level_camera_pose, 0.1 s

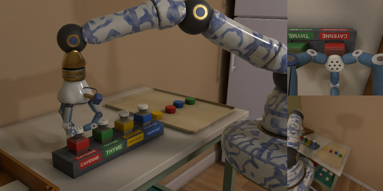R -180 342 776, -2 100 1, -95 -1 -33, 31, tips 0 -24 132, 20 11 132, -21 11 132. Base. Camera 444, 0 29 96, 100 0 0
R455585444498600501405499467031t500500500i500500500m500500500 B500500500

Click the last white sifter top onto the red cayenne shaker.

R455586444498600501405499467034t500499500i501500500m499500500
